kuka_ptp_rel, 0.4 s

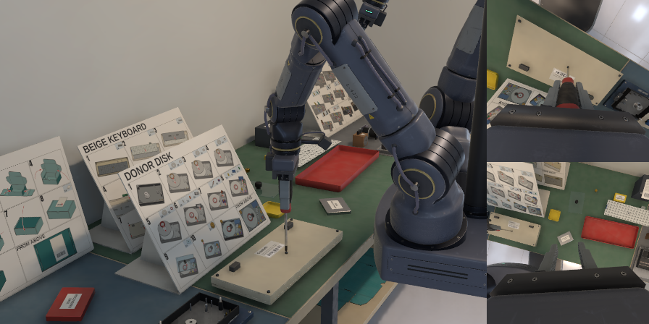R joints 52 -27 26 104 8 73 -39, 328 -327 464, 39 5 -92, 15 -99 1, 38. L joints -12 35 13 116 -38 45 -115, 381 78 171, 0 0 -100, -19 98 0, 29. Torso joints 588. Base. Camera -45 1360 754, 36 -87 -34, -93 -37 -2

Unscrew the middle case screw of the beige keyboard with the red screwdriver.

L: PTP_REL {A1 -0.21, A2 0.87, A3 -0.66, A4 0.12, A5 -0.56, A6 -0.89, A7 -0.90}
L: GRIP(0.5)
